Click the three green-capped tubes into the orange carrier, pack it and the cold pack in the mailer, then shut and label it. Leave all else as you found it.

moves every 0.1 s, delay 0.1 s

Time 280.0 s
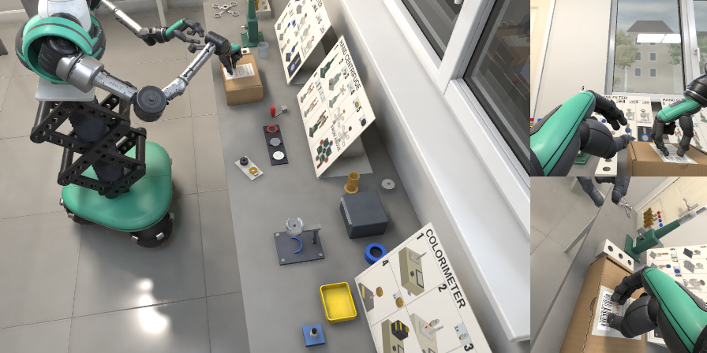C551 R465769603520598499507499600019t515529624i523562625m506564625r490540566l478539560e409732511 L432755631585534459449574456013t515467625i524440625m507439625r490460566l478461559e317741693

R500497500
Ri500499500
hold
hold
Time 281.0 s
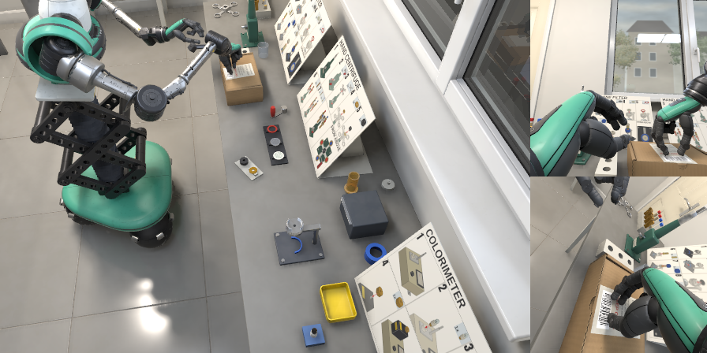C551 R465769603519598498507500600020t515529624i524564625m506564625r490540566l478539560e410731510 L432755631585534459449574457013t515467625i524440625m507439625r490460566l478461559e316741693

hold
R500490499t500494500i500506500m500506500 L494494508t500506500i500494500m500494500
R500480496t500489500i500511500m500511500 L489487515t500511500i500489500m500489500
R499477487t500486500i500514500m500514500 L488485516t500515500i500485500m500485500
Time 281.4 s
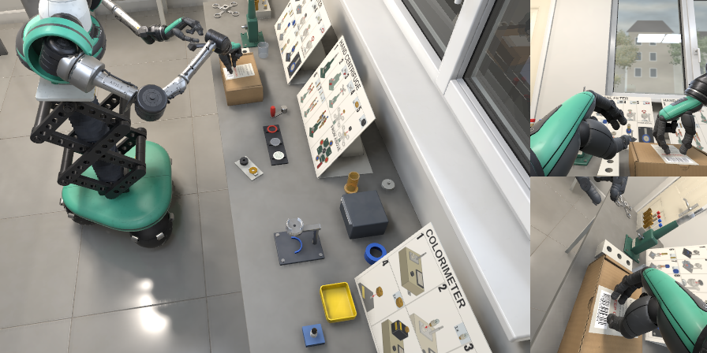C551 R465766602519598499507500600026t515527624i524567625m506567625r490540566l478539560e410731510 L430753633585534459449574457018t515470625i524437625m507436625r490460566l478461559e316739694

R498479476 L490487513
R498477464 L494492507
R497474458
R497473456
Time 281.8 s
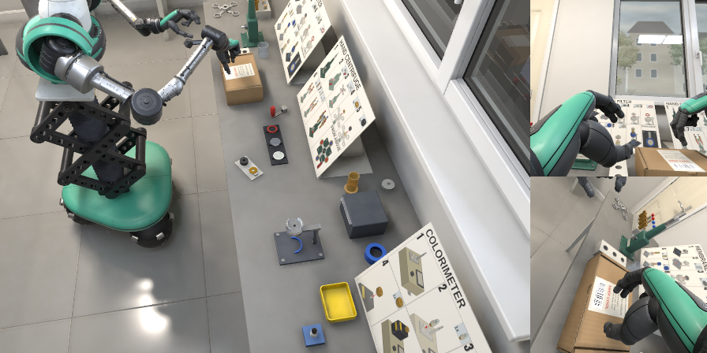C551 R464756590520598498507500600049t515515624i524579625m506579625r490540566l478539560e409728502 L427749637584534458449574457044t515483625i524424625m507423625r490460566l478461559e315728700

R497474458
R498478466
R498484475
R499492487
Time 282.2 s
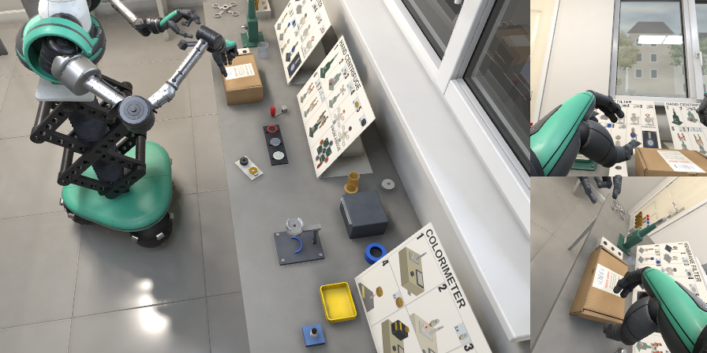C551 R463746574520598499507500600050t515514624i524579625m506579625r490540566l478539560e405724490 L427749637585534459449574457045t515483625i524424625m507423625r490460566l478461559e315728700

R500497496
hold
R500500500
hold
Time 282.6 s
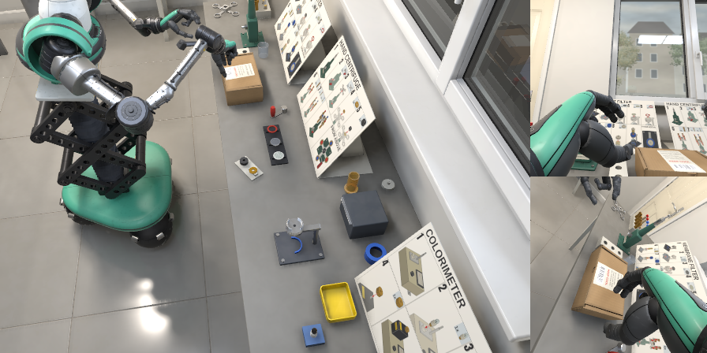C551 R463745572519598498507500600050t515514624i524579625m506579625r490540566l478539560e404723488 L427749637585534459449574456045t515483625i524424625m507423625r490460566l478461559e315728700

hold
hold
hold
hold
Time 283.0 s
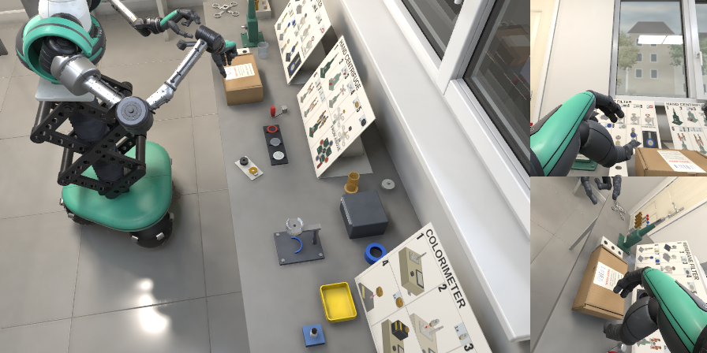C551 R463745572519598498507500600050t515514624i524579625m506579625r490540566l478539560e404723488 L427749637585534459449574456045t515483625i524424625m507423625r490460566l478461559e315728700

hold
hold
hold
hold
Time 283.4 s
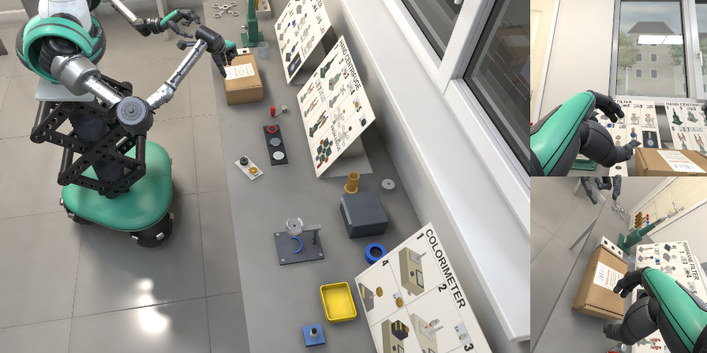C551 R463745572519598498507500600050t515514624i524579625m506579625r490540566l478539560e404723488 L427749637585534459449574456045t515483625i524424625m507423625r490460566l478461559e315728700

done
